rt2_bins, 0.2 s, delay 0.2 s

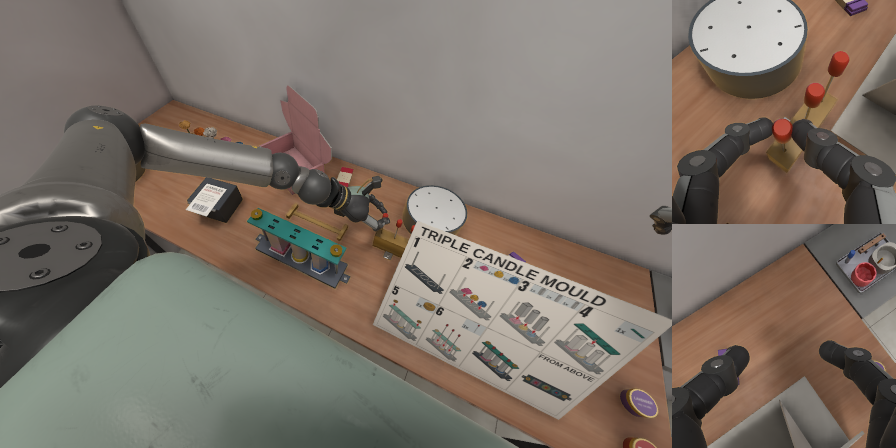R 601 -377 1133, 48 -33 -81, -49 -87 6, 52, tips 0 -36 145, 23 103 129, 0 34 146, -23 103 129. L 554 128 931, 47 -61 -64, -81 -58 -5, 12, tips 0 14 145, 23 -103 129, 0 -15 147, -23 -102 129. Base. Head 29 56. Camera 117 34 1533, 49 27 -83, 48 -88 0

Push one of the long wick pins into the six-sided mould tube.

0 128 128 128 128 128 128 148 128 128 128 128 128 128 128 128 128 128 128 128 128 128 128 128 128 128 255 128 126 127 128 130 130 128 129 127 128 130 130 128 128 128 128 128
